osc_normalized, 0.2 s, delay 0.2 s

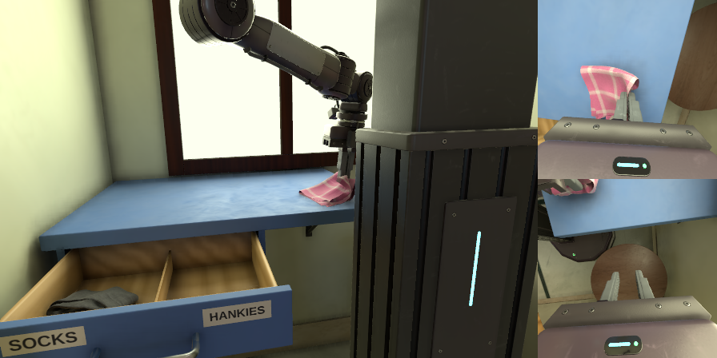R 363 -246 851, 1 21 -98, 100 -2 1, 29. L 276 -51 787, 7 8 -99, 3 -100 -8, 2. Base. Camera -419 251 941, 96 -16 -21, -17 -98 -3

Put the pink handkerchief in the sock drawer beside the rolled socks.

[0.000, 0.000, 0.000, 0.000, 0.000, 0.000, 0.48, 0.000, 0.001, 0.003, 0.000, 0.000, 0.000, 1.00, 0.000, 0.000, 0.000]
